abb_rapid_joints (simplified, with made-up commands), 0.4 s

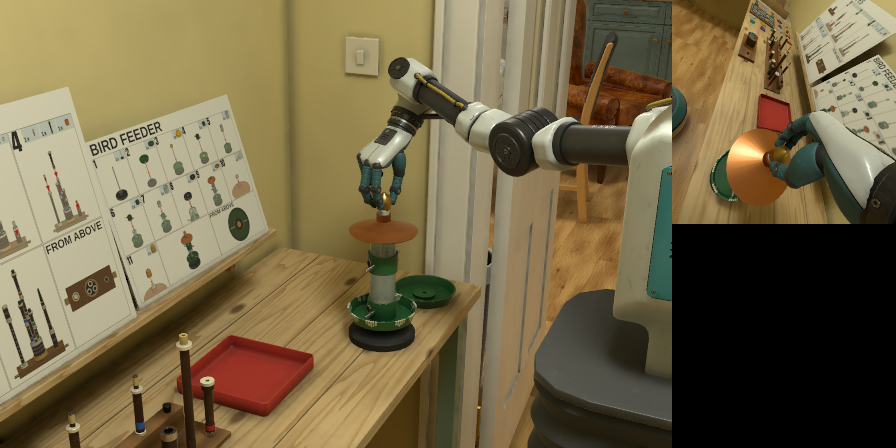R joints 69 30 36 50 -104 -81, 577 -427 1056, 0 1 -100, 40 92 1, 20, tips 18 28 124, 25 63 125, 7 64 126, -10 43 56, -22 42 50. Torso joints 414. Base. Camera -52 1034 1623, 42 -83 -36, -89 -45 0
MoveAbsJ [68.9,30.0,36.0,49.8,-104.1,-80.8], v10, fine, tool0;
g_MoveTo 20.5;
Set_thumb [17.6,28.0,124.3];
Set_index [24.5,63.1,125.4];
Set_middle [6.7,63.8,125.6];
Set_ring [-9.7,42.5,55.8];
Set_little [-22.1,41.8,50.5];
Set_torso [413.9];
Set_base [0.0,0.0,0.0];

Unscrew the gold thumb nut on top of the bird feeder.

MoveAbsJ [54.5,33.3,60.3,55.6,-98.8,-55.3], v300, fine, tool0;
g_MoveTo 27.4;
Set_thumb [16.6,25.0,124.3];
Set_index [24.5,67.1,125.4];
Set_middle [6.8,67.8,125.6];
Set_ring [-9.9,41.9,56.2];
Set_little [-21.4,41.0,50.9];
Set_base [0.0,-0.1,0.0];
